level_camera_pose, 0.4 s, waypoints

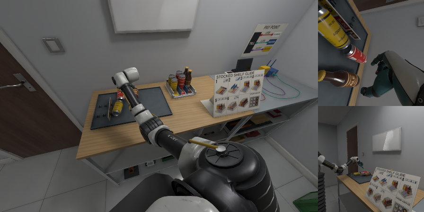R -218 445 650, 14 76 63, -98 4 17, 46, tips 15 5 124, 15 89 125, 6 43 74, -10 41 66, -21 39 59. Base. Head -40 43. Camera 602, 1 70 71, 100 -2 0
R445611413514576563402504517046t500500500i500500500m500500500r500500500l500500500 B500500500 E500500

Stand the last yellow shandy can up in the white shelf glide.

R426626396498593537400500496046t500501500l501500500 E501500
